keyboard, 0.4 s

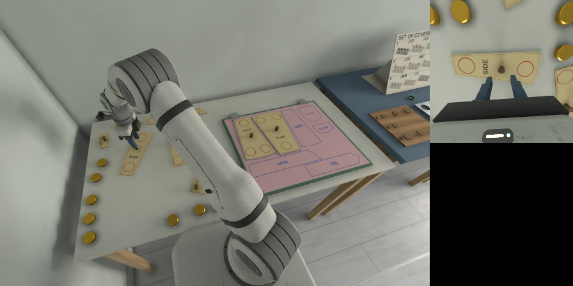R -344 657 532, 1 100 -1, -5 1 100, 40. Base. Camera 718, 0 78 62, 100 0 0

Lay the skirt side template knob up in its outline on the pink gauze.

> a10 f3 s1
